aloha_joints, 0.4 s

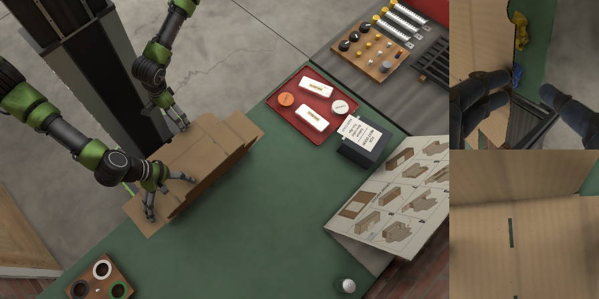R joints -12 -21 91 48 -46 64, 390 -115 12, 48 -3 -88, -1 -100 3, 126, tips 0 -85 139, 12 83 141, -12 86 139. L joints -74 -29 97 0 -68 74, 210 75 2, 64 0 -77, -77 0 -64, 27, tips 0 23 145, 12 -22 147, -12 -22 146. Torso joints 836. Base. Camera 702 -137 989, -30 24 -92, 69 72 -4
[-1.299, -0.511, 1.697, -0.001, -1.192, 1.298, 0.22, 0.000, 0.023, 0.145, 0.012, -0.022, 0.147, -0.012, -0.022, 0.146, -0.202, -0.369, 1.585, 0.840, -0.797, 1.115, 1.00, 0.000, -0.085, 0.139, 0.012, 0.083, 0.141, -0.012, 0.086, 0.139, 0.836, 0.000, 0.000, 0.000]

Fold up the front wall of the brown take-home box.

[-1.266, -0.507, 1.698, 0.001, -1.197, 1.264, 0.22, 0.000, 0.023, 0.145, 0.012, -0.022, 0.146, -0.012, -0.022, 0.146, -0.196, -0.369, 1.570, 0.854, -0.799, 1.099, 1.00, 0.000, -0.076, 0.143, 0.012, 0.077, 0.144, -0.012, 0.078, 0.144, 0.835, 0.000, 0.000, 0.000]
